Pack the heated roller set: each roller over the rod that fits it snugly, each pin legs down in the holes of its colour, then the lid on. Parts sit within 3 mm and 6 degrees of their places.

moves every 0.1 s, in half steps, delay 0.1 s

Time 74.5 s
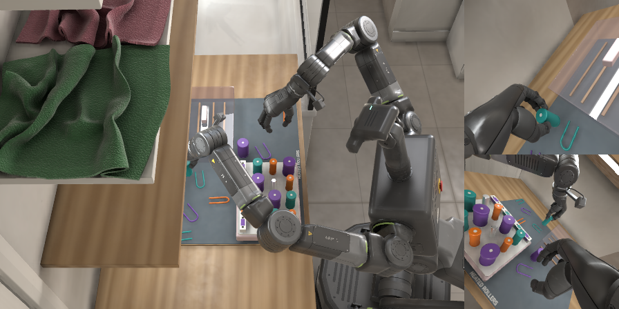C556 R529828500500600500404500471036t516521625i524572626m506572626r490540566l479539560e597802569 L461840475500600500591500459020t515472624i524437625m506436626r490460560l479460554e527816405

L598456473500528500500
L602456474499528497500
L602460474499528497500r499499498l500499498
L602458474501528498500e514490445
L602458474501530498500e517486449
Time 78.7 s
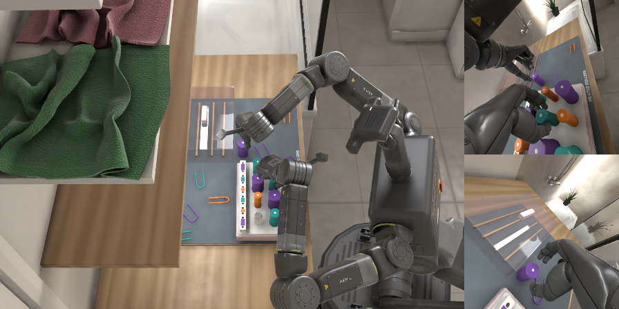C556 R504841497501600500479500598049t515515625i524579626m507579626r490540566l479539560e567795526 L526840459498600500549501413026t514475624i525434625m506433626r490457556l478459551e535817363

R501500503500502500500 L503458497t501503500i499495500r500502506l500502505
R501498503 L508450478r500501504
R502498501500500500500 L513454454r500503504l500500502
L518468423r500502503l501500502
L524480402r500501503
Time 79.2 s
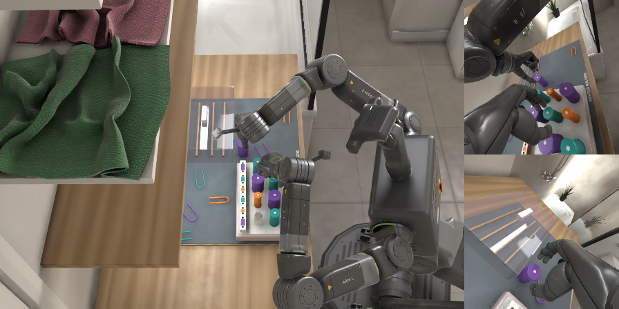C556 R503842498500600500483500599049t515515625i524579626m507579626r490540566l479539560e566796525 L527832455498600500549502413035t515479624i524428625m506428626r490459561l478461556e537815361

L527490388r500500502e553530411
L527492388r500500502l500500502e561532412
R503498503 L528494387r500500502
L528494387l500500502
L527494388r500499501
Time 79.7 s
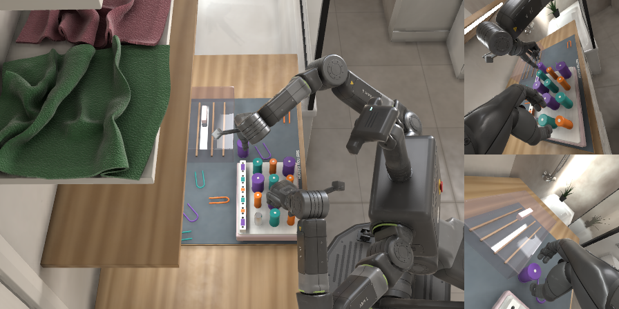C556 R503842497500600500483500599049t515515625i524579626m507579626r490540566l479539560e566796525 L533829428497600501550502413036t515479624i524428625m506428626r490461565l479461558e550822340

L526494390
L527494395
L524494402
L519494426
L512496451
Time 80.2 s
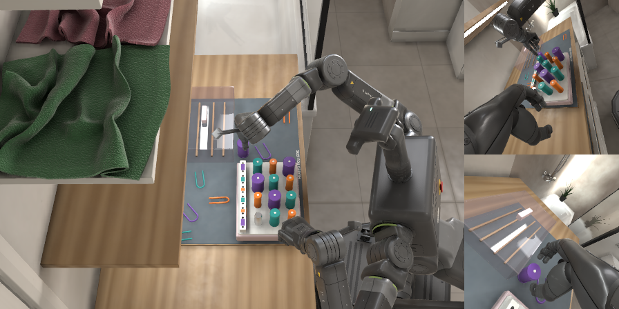C556 R503842497500600500483500599049t515515625i524579626m507579626r490540566l479539560e566796525 L540828398497600501550502413036t515479624i524428625m506428626r490460566l479461559e571835324

L506496479
hold
L504498501
L504498501
hold
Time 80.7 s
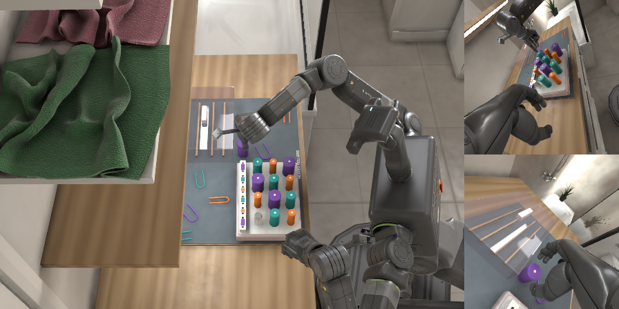C556 R503842498500600500483500599049t515515625i524579626m507579626r490540566l479539560e566796525 L541828394498600501549502413036t515479624i524428625m506428626r490460566l479461559e573836323

hold
hold
R502498505 L502496505
hold
hold
hold
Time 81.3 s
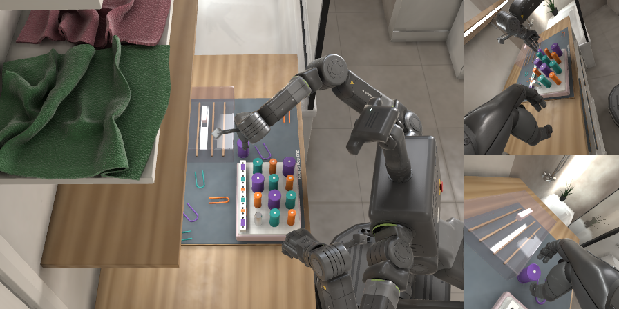C556 R503842498500600500483500599049t515515625i524579626m507579626r490540566l479539560e567796525 L541828394498600500549501413036t515479624i524428625m506428626r490460566l479461559e572836324

hold
R502504501500506500500e498498489 L502498501
R502510501500514500500e495498479
R501520498500522500500e492500471
R499528497500526500500e488510474
R500530500499520502500
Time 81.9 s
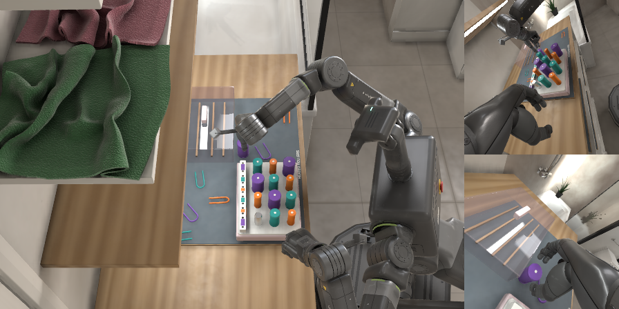C556 R503844498500600500492500600049t515515625i524579626m507579626r490540566l479539560e566796522 L541828394498600500549501413036t515479624i524428625m506428626r490460566l479461559e573836323

R502530501500510500500t500503500i500497500m500496500
R503518503t500509500i500491500m500491500
Rt500513500i500488500m500487500
R502498501t500512500i500489500m500494500
Rt500504500i500494500m500494500
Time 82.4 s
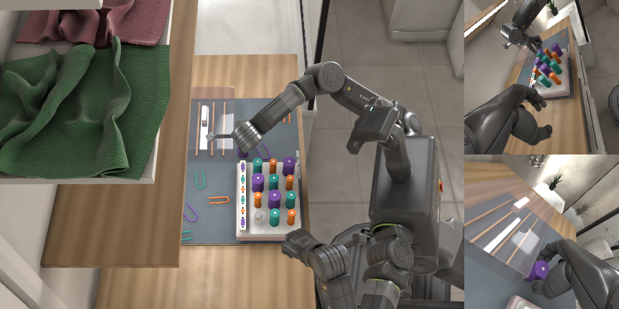C556 R502850498500600500501500600031t515523625i524570626m507570626r490540566l479539560e564798521 L541828394498600500549501413036t515479624i524428625m506428626r490460566l479461559e573835323

Rt501503498i499498499m500496498
Rt501509497i499496498m499493497r500500498l500501498
Rt502516496i499495498m499492497r500500497l500500497
R504494501l501500497
R504476501i499494499r500500497l501500497
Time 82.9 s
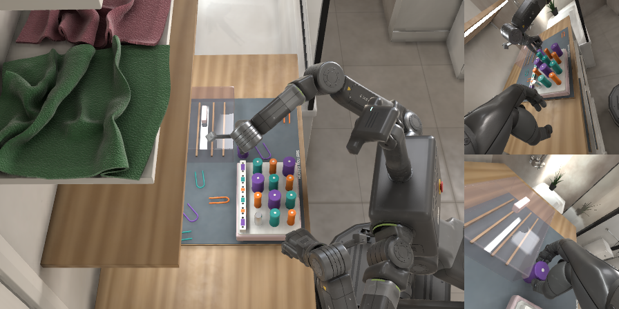C556 R502850497500600500501500600029t515523624i524568625m506568625r490540564l479539558e564798521 L541828394498600500549502413036t515479624i524428625m506428626r490460566l479461559e573835323

R504452501r500500497
R502426501t501512497i499495499m500493497l500500498
R502410501t500510498i500496499m500494498r500500497l500500498e518472468
R503402499500498500500t500511498l500501498e523466457
R505404498499496502500t500512497i500495499m500493498r500501497l500501498e526460448
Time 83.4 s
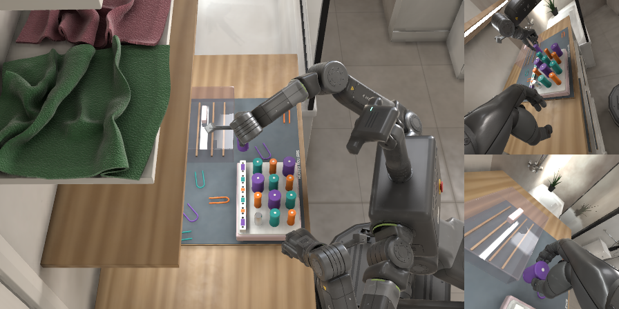C556 R502837497501600500501500600029t515524624i524568625m506568626r490540560l479539554e566794517 L541828394498600500549501413036t515479624i524428625m506428626r490460566l479461559e573835323

R507414488500486500500t500514497i499494499l500501498e525468456
R506426479500474500500t501515496m500492497r500501498
R509446465500460500500r500501498l500501499e514486492
R511460453499448502500i499494498e509490510
R514476439500436500500t501514497r499501499l500501499
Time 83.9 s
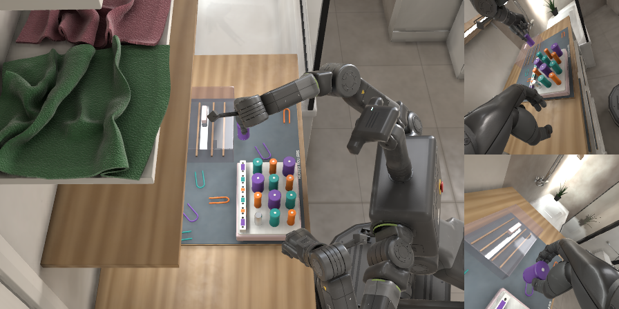C556 R503818493501600500484500599029t514524624i524568626m506569626r490541557l478541552e573786509 L541828394498600500549502413036t515479624i524428625m506428626r490460566l479461559e573835323

R514486428499424502500
R518498419499414502500t501510498i499496499m500494498r500502499
R519506415498408499500
R519510411498404499500t501512497i499495499m500493498
R516512412498406499500t501514497
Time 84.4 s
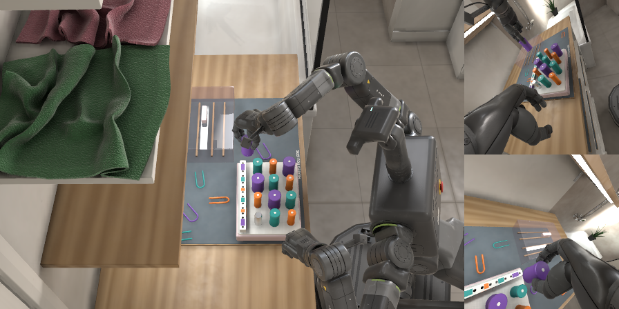C556 R507816472501600501421500561029t515524624i523568625m506569626r490543556l478542551e576784518 L541828394498600501549502413036t515479624i524428625m506428626r490460566l479461559e572836324

R517512410498404499500t501515497i500494499m500492498
R517510410500404500500m500492497
R519510411497404501500t501514497e470532510
R518512413497406501500e465538502
R517512415498408499500e459544491
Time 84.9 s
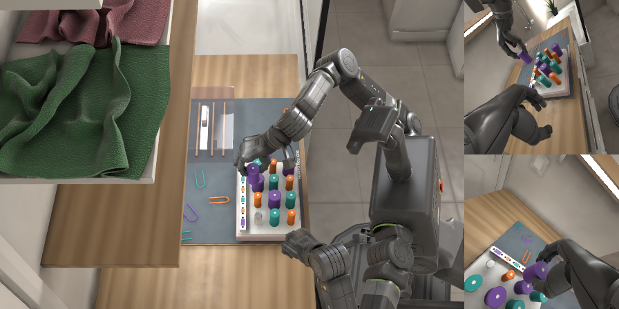C556 R511819449500600501402500482029t515524624i524568625m507569626r490543555l478542551e570791522 L541828394498600500549502413036t515479624i524428625m506428626r490460566l479461559e572836324

R514510422498418499500
R513506437498432499500
R509506452498446499500e476528474
R508502469498464499500t501509498i499496499m499494498e491510479
R505502481498478499500e497502484
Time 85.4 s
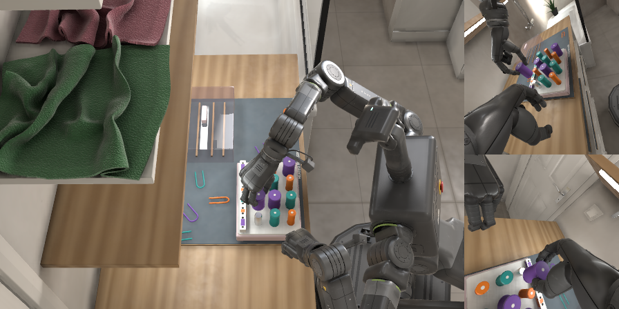C556 R514821433500600501428500431029t515524624i524568625m507569626r490543555l478542551e564798517 L541828394498600500549501413036t515479624i524428625m506428626r490460566l479461559e573835323

R505498491500490500500
Rt501510498
hold
R503498503
hold
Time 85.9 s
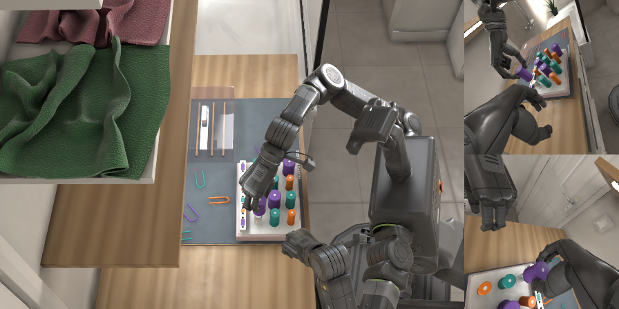C556 R514821430500600501435501424029t515524624i524568625m506569626r490543555l478542551e563798515 L541828394498600500549502413036t515479624i524428625m506428626r490460566l479461559e572836324

R501506503
R502520501499500502500e500500506
R501530503
R501530503
R501532503
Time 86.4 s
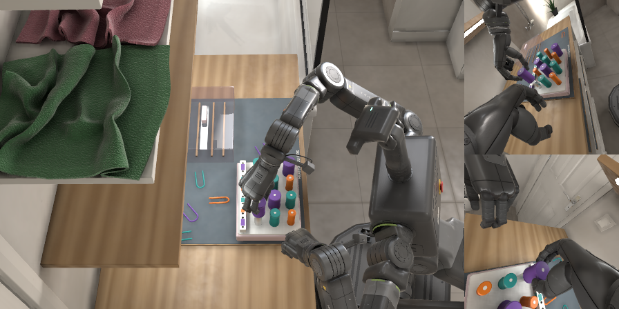C556 R514825430499600500435500424029t515524624i524568625m506569626r490543555l478542551e563798517 L541828394498600501549502413036t515479624i524428625m506428626r490460566l479461559e573835323

R502530501
R504534501
R504544501
R503546503
R502540501
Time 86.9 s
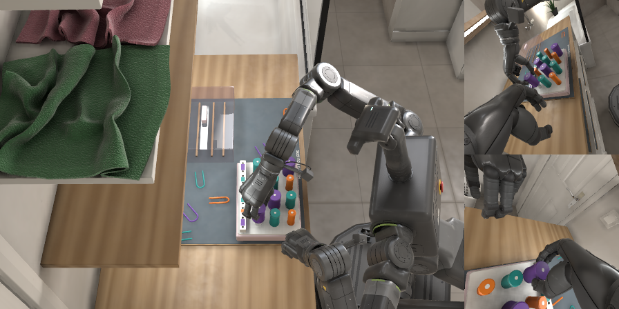C556 R514834430499600500435500424029t515524624i524568625m506569626r490543555l478542551e562801520 L541828394498600501549502413036t515479624i524428625m506428626r490460566l479461559e573835323

R502524501t500505499i500498499m500497499
R504510501t499500500i500499500m500499500
Rt500499500i500501500m500501500
Rt500498500i500502500m500502500
Rt501498500i500503500m500502500
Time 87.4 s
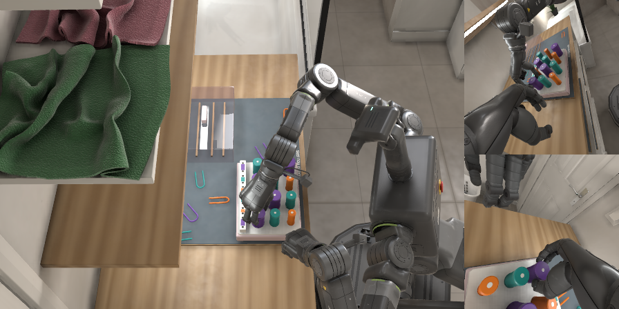C556 R514840430499600500435500424032t514522624i524569625m506570626r490543555l478542551e560804521 L541828394498600500549502413036t515479624i524428625m506428626r490460566l479461559e573835323

Rt501497500i500503500m500503500
Rt500496500i500505500m500505500r500498504l500499503
Rt500497500
Ri500503500r500498507l501498506
Rm500501499l500499503
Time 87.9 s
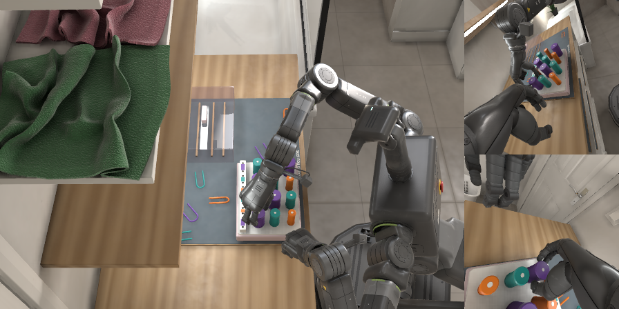C556 R514840430500600500435500424042t515518624i524575625m506576626r490541559l478541553e560804521 L541828394498600500549502413036t515479624i524428625m506428626r490460566l479461559e573835323

R502484501r500500503
R502462501r500500502l500500502
R504444501r500500502
R504442501e512478485
R504456501r500500502l500500502
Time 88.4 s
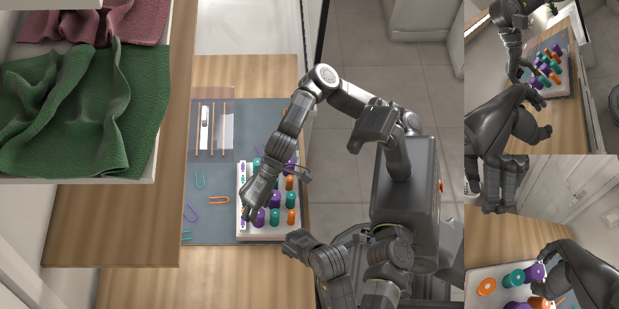C556 R514835430500600500435500424043t515518624i524575625m506576625r490541564l478540557e561802520 L541828394498600500549501413036t515479624i524428625m506428626r490460566l479461559e573835323

hold
R502492501l501500501
hold
hold
hold
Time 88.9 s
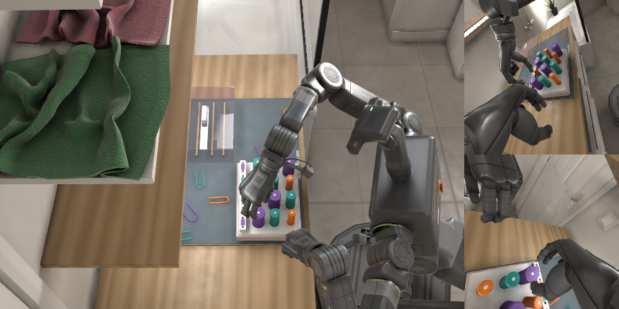C556 R514829430500600500435500424043t515518624i524575625m506576625r490541566l479540559e563800518 L541828394498600500549502413036t515479624i524428625m506428626r490460566l479461559e572835324

Rt500497501i499505501m500495498
Rt500488502i496515502m499480487
Rt500478500i495524500m499472471
Rt501476498i495523498m500474458
Rt500481497i494515497m501487464
Ri496507498m501495482
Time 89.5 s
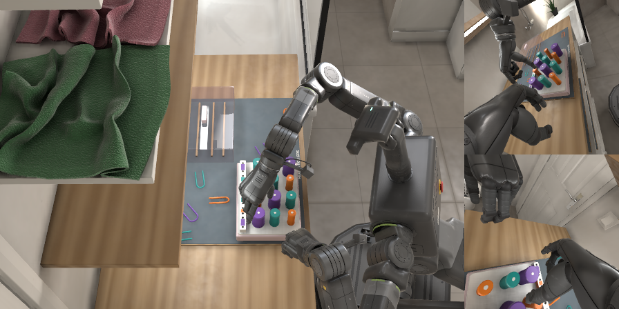C556 R514829430500600500435500424066t515492624i518603625m506544583r490541566l479540559e563800518 L541828394498600500549502413036t515479624i524428625m506428626r490460566l479461559e572835324

Rm501499493
Rm500500497
R502498505t501501500i500499500
R505500521500504500500
R505500538498506499500t500502501i499496501
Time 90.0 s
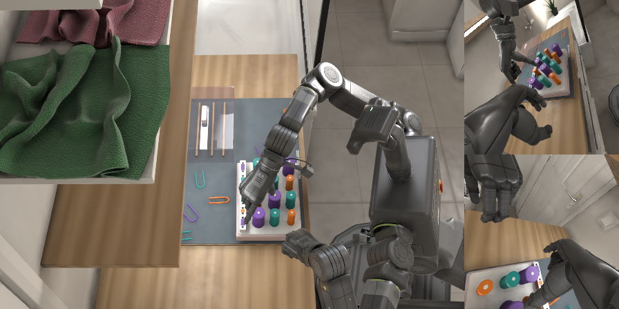C556 R514829431500600500435500424070t515489623i515604624m506544575r490541566l479540559e563800519 L541828394498600501549502413036t515479624i524428625m506428626r490460566l479461559e572835324

R507502556498510499500t500503501
R509504567498512499500t500506501i500495501
R508504574498512499500t500508502i500493502m500500499
R508502574498512499500t500503500i500496500
R508504574499512497500t500501500i500499500e524502556
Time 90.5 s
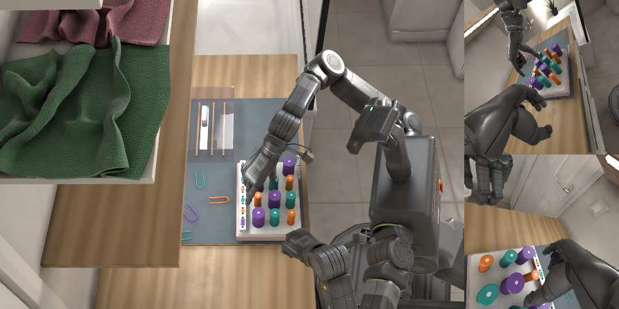C556 R515831448500600498428499431059t515496625i515596626m506544574r490541566l479540559e567801534 L541828394498600501549502413036t515479624i524428625m506428626r490460566l479461559e573835324

R509504572499512497500t500503501i500497501m500500499r500500499e528500556
R508504574499512497500t500501500i500499500m500500501r500499500
R508502574498512499500t500505500i500497500m500500501
R508504574498514499500t500507498i500494498
R507504573499514497500t500503500i500499500
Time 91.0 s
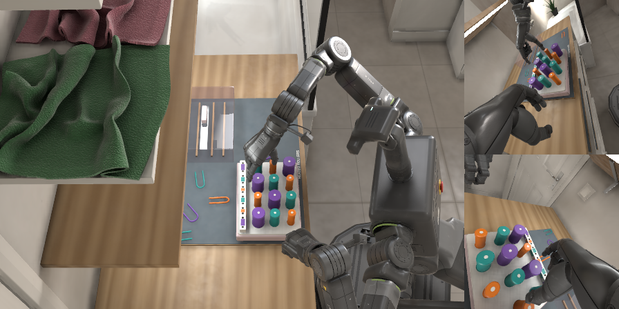C556 R517832466501600496420499440052t515501625i515592626m506544575r490540566l479540559e574802549 L541828394498600501549502413036t515479624i524428625m506428626r490460566l479461559e573836323

R507504571501512498500t500506500i501493500m500500498r500501498l500500499
R508504574501512498500t500501500i500497496m500500499r499500500l500500501
R509504572498512499500t500504495i500494492m501500500e534512545
R508506574498512499500t500504492i500497492m500500501r500500501e537512544
R508508569498512499500t500508485i500497492
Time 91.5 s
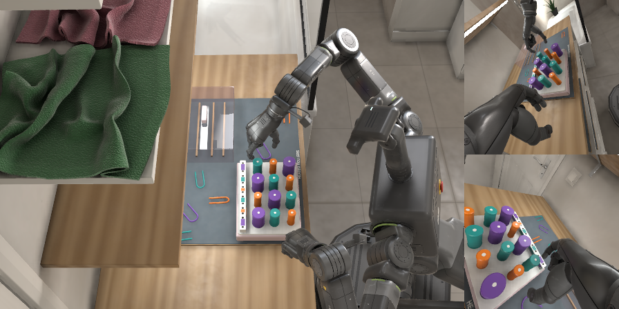C556 R518834484502600495414499449041t516508621i515584619m507544574r490540566l479539560e582805561 L541828394498600501549502413036t515479624i524428625m506428626r490460566l479461559e573836323

R508514565499512497500t499504491i500496492
R505518560499510497500t500504491i500496492
R505526553498508499500t501505495i501496494
R506538545500506500500t500501498i500500501
R506550534500506500500t500504499i500497500m500500499r500500499l500500499
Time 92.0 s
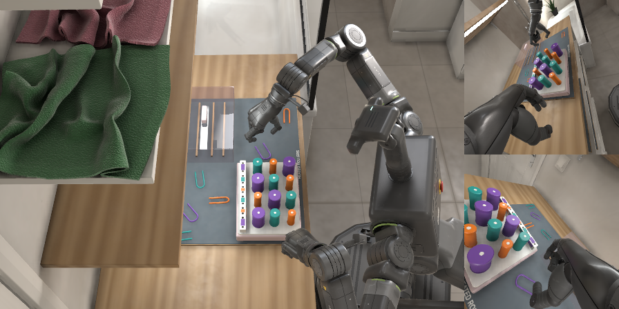C556 R519839497503600493410499456031t516515608i516579609m506544574r490540566l479540560e588810569 L541828394498600501549502413036t515479624i524428625m506428626r490460566l479461559e573836323

R504566519t500501499i500498499m501500500r499500500e510526519
R502574507t500502500i500498499m501500500e507524515
R504568501t500503499i500498499m500500498r500500498l500500499e500524511
R504550501t500505499i500495499m500500497r500500497l501500497
R502524501
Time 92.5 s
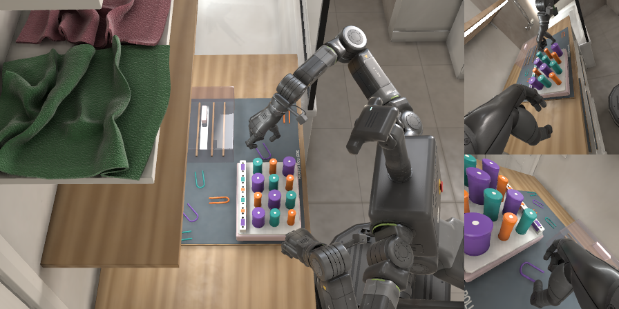C556 R519855500503600494409500457026t516518607i516576609m507544573r490540565l478540559e591817574 L541828394498600501549502413036t515479624i524428625m506428626r490460566l479461559e573836323

R502508501t500499499i500501499m500500502r500500502l500499502
Rt500496500r500500502l500500502
Rr500500502l500500502
Rr500500501
Ri500501500l500500501 Li500499500m500501499
Lt500508502i499490502m499509495
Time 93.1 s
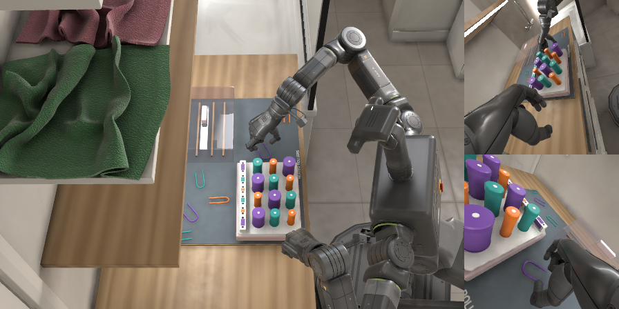C556 R519858500503600494409500457028t516517607i516576608m507544574r490540566l479539559e591818574 L541828394498600500549501413036t515479624i524428625m506428626r490460566l479461559e573835323

Lt500520502i496481502m499524477
Lt500528499i494473499m499525462
Lt500525497i493477496m499516461
Lt500516497m500507475
Li498493498m501502487
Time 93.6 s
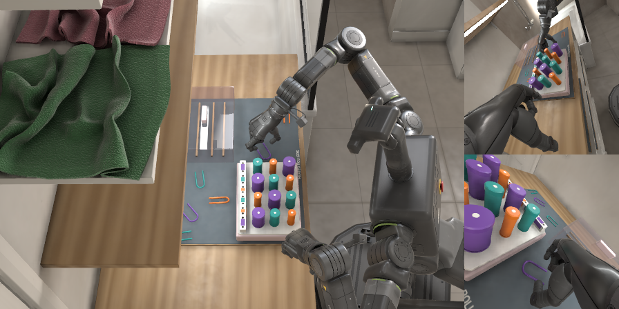C556 R519858500503600494409500457028t516517607i516577608m507544574r490540566l478539560e591818574 L541828394498600500549502413066t515508624i517398625m505455584r490460566l479461559e573835323

Li499498499m501501494
Lm501500496
Li499500500
Lm500500499
hold
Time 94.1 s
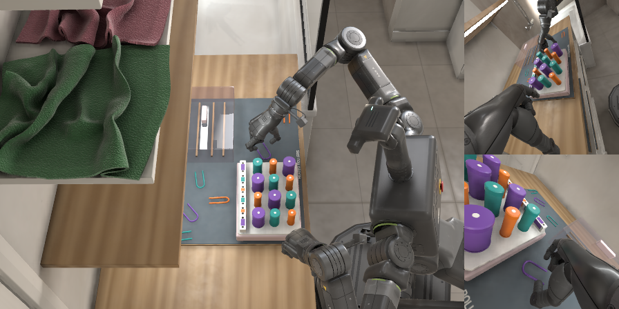C556 R519858500503600494409500457028t516517607i516577608m507544574r490540566l478539560e591818574 L541828394498600500549502413072t515512623i515394623m506457575r490460566l479461559e573835323

hold
R502512501 L500494517504500501500t500498501i500503501
R499524502 L495490535507500503500t500493502i500507502m500500498r500500498l500500499
R499532502 L493488553511500504500t500496501i500504501m500500499r499500500l501500500
R501528503 L492486561514500503500t500493502i500505502
R504522501500502500500 L490484565516502504500t500499500i500502500m500500501r500500501l500500501
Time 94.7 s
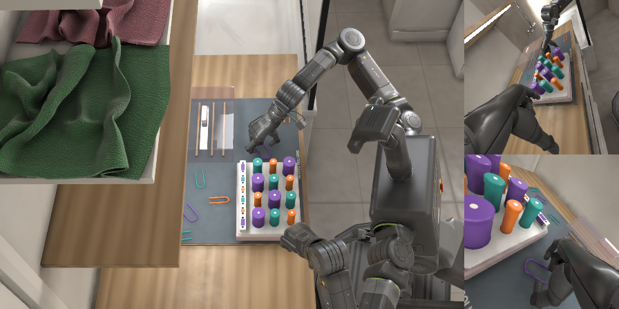C556 R519863500503600494410500457028t516517607i516577608m507544574r490540566l478539560e590821575 L539826402496600506549507413064t515508624i515400625m506457573r490460565l479461559e569833325

R502512501t500503500i500497500 L490484567516502504500i500503501e475484516
R503504499500500500500t501509500i501492500 L490484567516502504500t500497501i500506501m500500499r500500499l500500499
Rt502512500i502488500 L490486567516500502500t500498500i500504500m500500501r500499500l501500500
Rt502511500i501489500 L489486569516500502500t500497499
Ri500495500 L490486567516500504500t500496499i500500499m500500501r500500501
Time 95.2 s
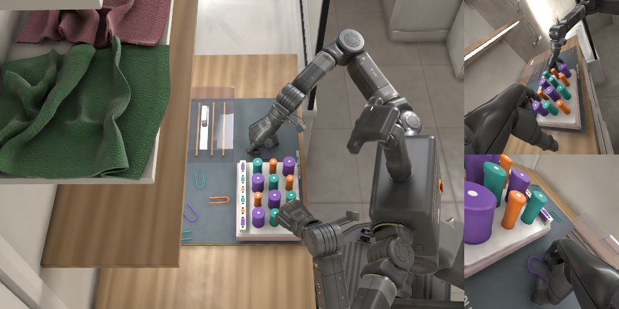C556 R519865500503600494409500458017t516524607i517569608m507544574r490540566l478539560e590822575 L536823419494598519548520415057t515503625i515406626m506457574r490460566l479461559e561829330

Rt500497499i500499499l501500499 L490484567516500504500t500493498i500502499
Rt500499499i501497498m500500498r500501498l501500498 L490484567516500504500t500495500i500504500
Rt500499499m500500497r500500497l501500497 L490484567516502504500t500495498i500505497
R502500501t500503499i501495499m500500497r500500497 L490484565516502504500t500494493i500506494e474486522
R504494501m500500497r500500497l500500497 L490484565516500504500t500495493i500505492
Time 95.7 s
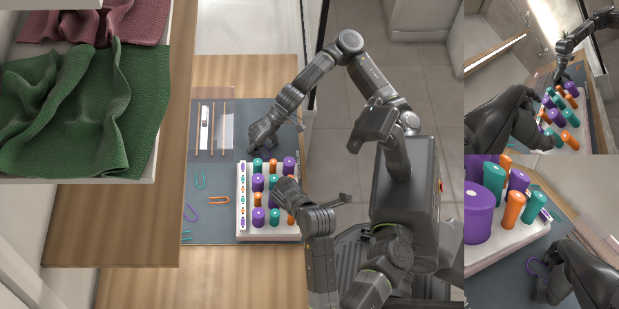C556 R519865500503600494409500458018t517522606i518568607m507544572r490540564l479539558e590822575 L533819436491594532547532418046t515495623i515412624m506457575r490460566l479461560e553826337

R504486501 L490484565516500504500t500495491i500504493
R502474501t500503499m500500497r500501498 L490486567516500504500t500495491i500504493
R500462500498500499500t500503499i501493498m500500497r500501498l500501498e502482494 L488486566516500504500t500495491i500504492
R502446501491502495500 L490486567518500504500t500494493i500504493
R503434503483502487500t500504498i501492497m500500497r500501497l501501498 L490486565518500504500t501496496i501504495
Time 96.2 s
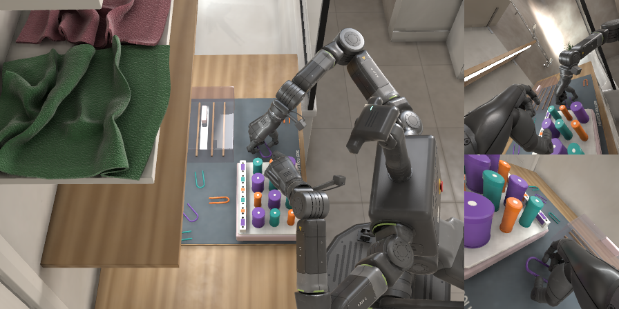C556 R519860500504600493409500458017t517524607i518568608m507544568r490541560l479540554e591819574 L529816453489589544545544422033t515486609i516420611m506457575r490460566l479461560e545822345

R504422506474504479500 L490486565516500504500t501495498i501504497
R504414506467506475500t499504498m500500497r500501497l500501498 L490486567516502504500t501495499i501504499e473490539
R504406506462506471500 L489486569516502504500i500505500
R506404507459506467500 L490486567516500504500t500497500i500505500
R506412507459506467500m500501499r499501499l500501499 L489488564516500502500t500498500i500505500
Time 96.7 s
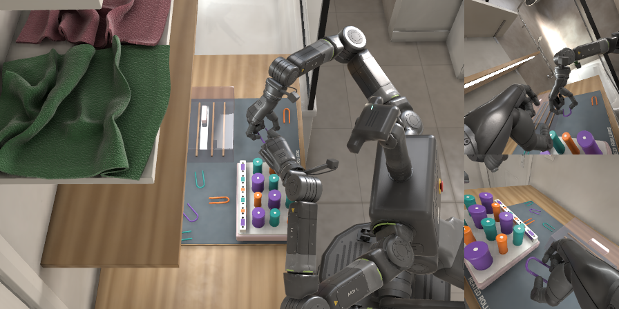C556 R520839501522592467408508461017t517524607i517568608m507544564r490542557l478541552e590817573 L526812470487582556543555429022t516479606i516426608m506457575r490460566l479461560e538820356

R505418504462506471500 L489488564516500502500t501496500i501505500
R506430502469504475500 L490486565516500504500t501492500i500505500
R506446502475502480500e492494493 L491484563516500504500t501491500i501505500e475496548
R506462502484502485500 L493488553514500503500i501505500
R502476501490502492500 L494490538510500502500t500501500i500505500
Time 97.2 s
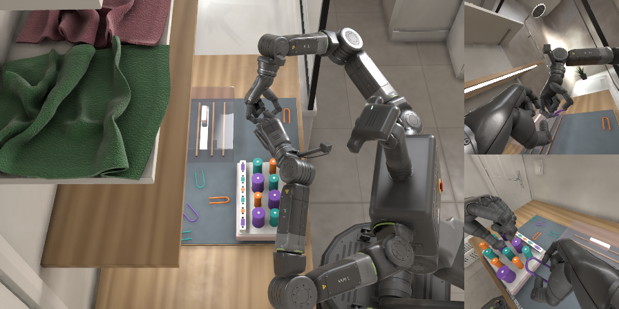C556 R522822501539573444410517461018t517524607i517568608m507545563r490543556l478542551e588817572 L523810486486575565542564436012t517472606i517433608m506457575r490460566l479461560e533819366

R503486499495502496500 L499492521506500502500t500501500i500503500
L500496506504500501500t500501500
R503498499 Lt500501500
Lt500498499i500504499m500500499r500500499l500500499
Lt500498500i500501500m500499500r500500499l499500500
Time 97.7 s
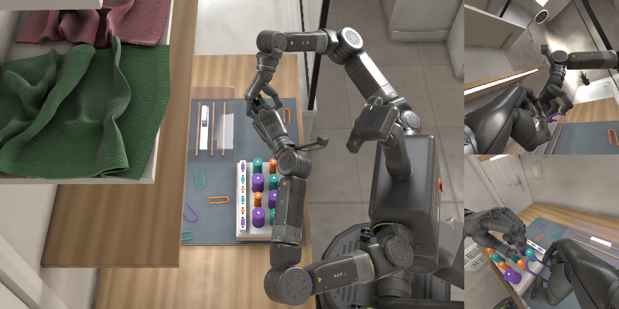C556 R522819501541569440410519461018t517524607i517568608m507545563r490543556l478542551e587816571 L522809491485571569541568439008t517471606i518437608m506457574r490460566l479461560e531820370

Lt500498499i500502499m500500499l500500499
Lt500499500i500499500m500500501r500500501l500500501
R501500496 L502498494i500499500
hold
R501498496
hold
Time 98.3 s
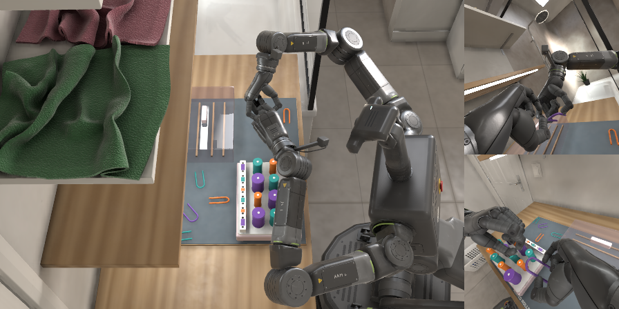C556 R522819501541569440410519461018t517524607i517568608m507545563r490543556l478542551e587816571 L522809491485571569541568439006t517468606i518438607m506457575r490460567l479461560e531820370

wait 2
L500508506
L498516516501502498500
L497522520501502496500
L497520520501502496500
L499520519
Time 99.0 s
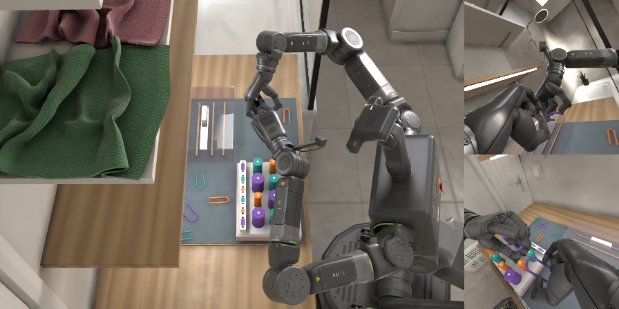C556 R522819501541569440410519461018t517524607i517568608m507545563r490543556l478542551e587816571 L521811493486571569541567439006t517468606i518438608m506457575r490460567l478461560e529822372

L500518517
hold
L501502503
hold
Lt500495500i500505500
hold
